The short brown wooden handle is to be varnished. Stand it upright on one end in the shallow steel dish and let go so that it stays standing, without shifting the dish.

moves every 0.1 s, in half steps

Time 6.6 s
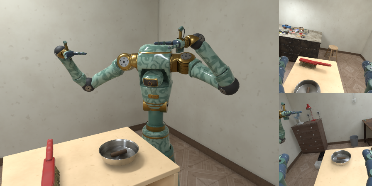C515 R425521507568507427427517434083t500451596i500549597e425569562 L524508459412507454453486587083t500550596i500451597e602554481

R503498501 L503498501t500499500i500501500
L497508499513498501500t500496501i500506502
L491524493533496506500t500487504i500520505
R502498504 L483542485553492508500t500496500i500504500
L477556481567490509500t500489502i500518502
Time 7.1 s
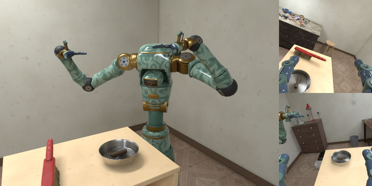C515 R425521507568507427427517434083t500450596i500549597e425569562 L521515457413517454451461578069t500541598i500462600e600555480

L474564479574486510500t500503498i500495497
L474570479576480510500t500501498i500496497
L474574479573476508500t500501498i500494497
L474576480571474509500t500496499i500500498
L474578480571472509500t500495499i500503499
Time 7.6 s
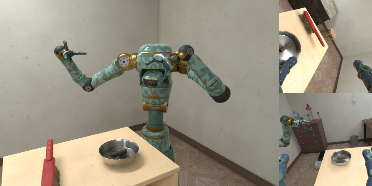C515 R425521507568507427427517434083t500450596i500549597e425569562 L514535450419540457446419525066t500538597i500462597e592562479

L476578480568468508500t500496500i500504501
L475580478566464507500t500486500i500519500
L475580478565462505500t500498500i500505500
L476580480565460505500t500501499i500503499
L476578480562456504500t500503499i500498499
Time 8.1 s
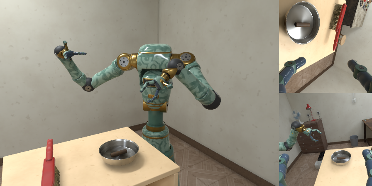C515 R425521507568507427427517434083t500450596i500549597e425569562 L507557444431562462455422456051t500533596i500471597e582570479

L474576480560452503500t500499500i500502500
L474574480557450502500t500496500i500503500
L476572480557448502500t500495500i500505500
L476570480555444501500t500495500i500505500e440520508
L474564480551442498500t500496500i500505500
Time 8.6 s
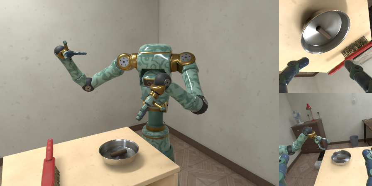C515 R425521507568507427427517434083t500450596i500549597e425569562 L499577439447579470491459409040t500527596i500476597e569576481

L474560480549440497500t500495500
L474554480546436496500t500495500
L475546482546434496500t500493499i500511498e443486494
L479536485539442495500t500487497i500521493e454478489
L484524487528454495500t500500501i500498500e465476489
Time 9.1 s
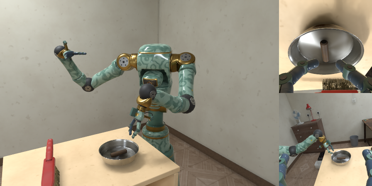C515 R425521507568507427427517434083t500450596i500549597e425569562 L493591434465591480542496409013t500515595i500491594e554575480

L491512493516470497500t500504501e479480491
L497502499506486500500i500488503
hold
hold
L503498501
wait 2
L505496502
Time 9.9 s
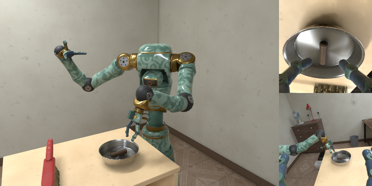C515 R425521507568507427427517434083t500450596i500549597e425569562 L492592433468593481550500414031t500521596i500479597e552572479

hold
hold
L503502501t500499500i500501500
L493516499
L483530496
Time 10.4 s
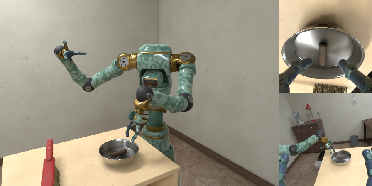C515 R425521507568507427427517434083t500450596i500549597e425569562 L491593433467593481550500414030t500521596i500480597e552573480

L480536493t500495499i500508498
L480538493t500500501i500501500
L482536493t500496499i500507498
L486532493t500499500i500500501
L490522496t500500501i500498501
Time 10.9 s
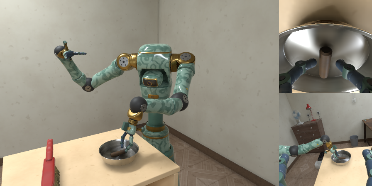C515 R425521507568507427427517434083t500450596i500549597e425569562 L486603430468593481550500414021t500517596i500485596e546572481

L495514498t500501501i500497501
Lt500501500
hold
hold
Lt500495500i500505500
hold
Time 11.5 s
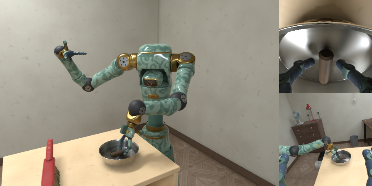C515 R425521507568507427427517434083t500450596i500549597e425569562 L485605430468593481550500414023t500517596i500483597e545572481

Lt500495500i500505500
Lt500495500i500505500
Lt500495500i500505500
Lt500498500i500502500
Lt500496498i500508497
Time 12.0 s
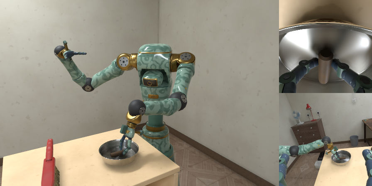C515 R425521507568507427427517434083t500450596i500549597e425569562 L485605430468593481550500414013t500512597i500488597e545572481

Lt500493497i500512495
Li500511495
Lt500492497i500512495
Li500511496
hold
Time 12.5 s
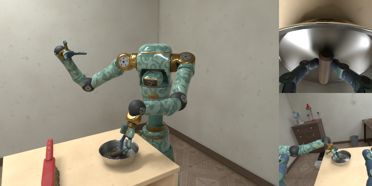C515 R425521507568507427427517434083t500450596i500549597e425569562 L485605430468593481550500414011t500511596i500489597e545572481

hold
L501488502494516500500
L501478502487534499500
L503478501477552497500
L503482501469564498500
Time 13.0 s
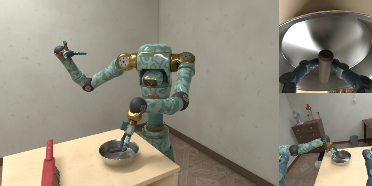C515 R425521507568507427427517434083t500450596i500549597e425569562 L484602430463591479524488404011t500511596i500489597e547571480

L503486501464572498500
L502490499462572497500
L502494499460570497500
L502496499458570498500
L502494499455568497500
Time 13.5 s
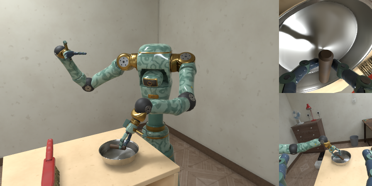C515 R425521507568507427427517434083t500450596i500549597e425569562 L484600429452584476467457416011t500511596i500489597e554571478

L502490499454566498500e519502499
L500486500451566497500e519502499
L500486500448564496500
L502486499446562496500
L503486501445560497500
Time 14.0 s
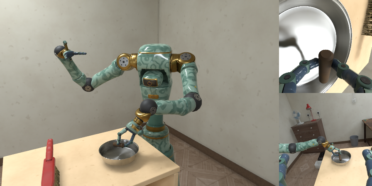C515 R425521507568507427427517434083t500450596i500549597e425569562 L483597428438573472429432481011t500511596i500489597e561571477

L503488501441558499500
L502488499438556498500
L500488500438554496500
L500490500436552497500
L503492501431548496500
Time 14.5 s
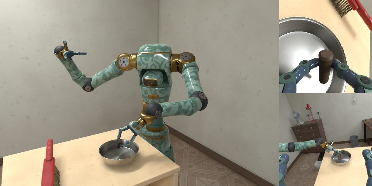C515 R425521507568507427427517434083t500450596i500549597e425569562 L483594428424557469436445554011t500511596i500489597e567571477

L503494501429546497500
L503496501429542497500
L503498501429538497500
L503498503438530498500
L503498503454522498500
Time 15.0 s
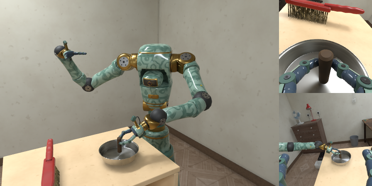C515 R425521507568507427427517434083t500451596i500549597e425569562 L483593428415540466460493592011t500511596i500489597e572571477

L503500501473512498500
hold
hold
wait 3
L502496506
hold
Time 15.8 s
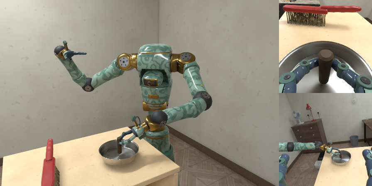C515 R425521507568507427427517434083t500450596i500549597e425569562 L483593428414538466464500593011t500511596i500489597e572571477

hold
hold
L502506504
L502512504
L503512501
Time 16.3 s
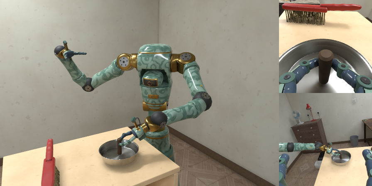C515 R425521507568507427427517434083t500450596i500549597e425569562 L482595428414538466464500593011t500511596i500489597e572571478

L503508501
L502504504
hold
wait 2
Lt500496499i500506498
Lt500501500i500501500
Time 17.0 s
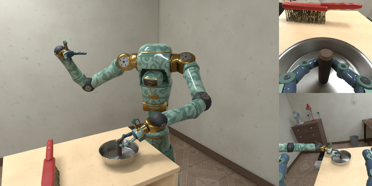C515 R425521507568507427427517434083t500450596i500549597e425569562 L483596428414537466464500593012t500511596i500489597e572572478

Lt500502500i500498500
Lt500504500i500496500
Lt500507500i500493500
Lt500506500
Lt500503500i500497500
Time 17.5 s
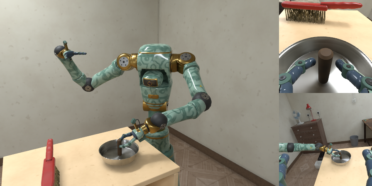C515 R425521507568507427427517434083t500450596i500549597e425569562 L482596428414538466464500593025t500518597i500482597e572572478

hold
L509492505t500503500i500497500
L521482509
L537466515t500505500i500495500
L551446522
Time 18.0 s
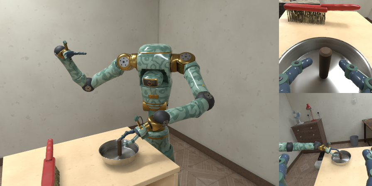C515 R425521507568507427427517434083t500450596i500549597e425569562 L486593429414538466464500593033t500522597i500479597e577571478

L561432526t500505500i500495500
L561426526
L553428523
L545436520
L532454515
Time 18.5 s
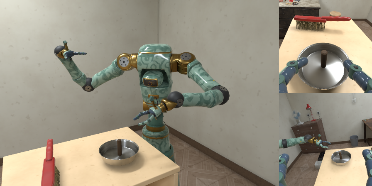C515 R425521507568507427427517434083t500450596i500549597e425569562 L500575435414538466463500593042t500527597i500474597e593564480

L516478508
hold
hold
hold
L503498501
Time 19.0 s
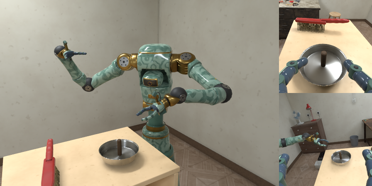C515 R425521507568507427427517434083t500450596i500549597e425569562 L502572436414538466464500593042t500527597i500474597e595563481

hold
hold
hold
hold
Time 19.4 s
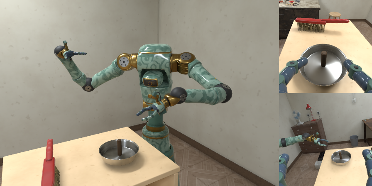C515 R425521507568507427427517434083t500450596i500549597e425569562 L502572436414538466464500593042t500527597i500474597e595563481

hold
hold
hold
hold
hold
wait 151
done
